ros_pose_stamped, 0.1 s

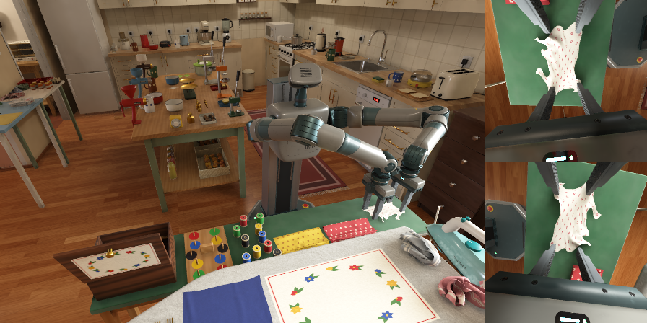R 566 106 813, 1 1 -100, 100 -3 0, 53. L 563 245 813, 0 -1 -100, -99 -11 0, 56. Base. Camera 1226 -654 1633, -81 23 -54, 29 96 -3
right_pose: {position: {x: 0.5659, y: 0.1058, z: 0.8133}, orientation: {x: -0.718, y: -0.696, z: -0.007, w: 0.003}}
right_gripper: {position: 0.0533}
left_pose: {position: {x: 0.5634, y: 0.2451, z: 0.8131}, orientation: {x: 0.745, y: -0.667, z: 0.005, w: 0.005}}
left_gripper: {position: 0.0556}
base: {forward: 0.0000, left: 0.0000, turn_left: 0.000}

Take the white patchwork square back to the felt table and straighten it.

right_pose: {position: {x: 0.5609, y: 0.1031, z: 0.8083}, orientation: {x: -0.716, y: -0.699, z: -0.004, w: 0.001}}
right_gripper: {position: 0.0561}
left_pose: {position: {x: 0.5623, y: 0.2512, z: 0.8080}, orientation: {x: 0.733, y: -0.680, z: 0.005, w: 0.006}}
left_gripper: {position: 0.0581}
base: {forward: 0.0000, left: 0.0001, turn_left: 0.000}
